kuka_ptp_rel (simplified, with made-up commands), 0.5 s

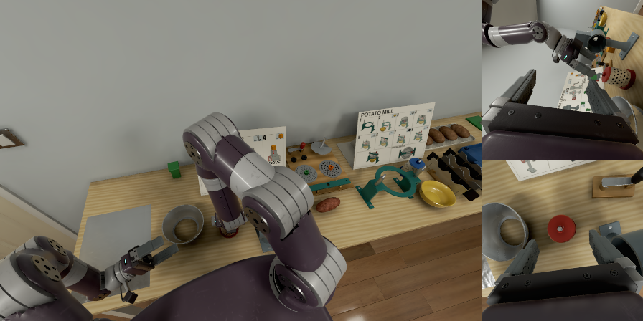R joints -22 39 30 126 21 -36 -162, 348 -121 154, 37 -8 -93, -26 -97 -2, 94. L joints 29 56 66 63 -114 -100 84, 310 100 230, 10 -97 21, 4 -21 -98, 94. Torso joints 910. Base. Camera 13 -27 931, 58 -24 -78, -38 -92 0

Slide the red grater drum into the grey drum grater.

R: PTP_REL {A1 0.01, A2 3.27, A3 0.22, A4 -2.86, A5 0.06, A6 -0.39, A7 -2.81}
L: PTP_REL {A1 -0.62, A2 2.43, A3 -1.71, A4 -1.56, A5 -3.48, A6 -3.35, A7 2.26}
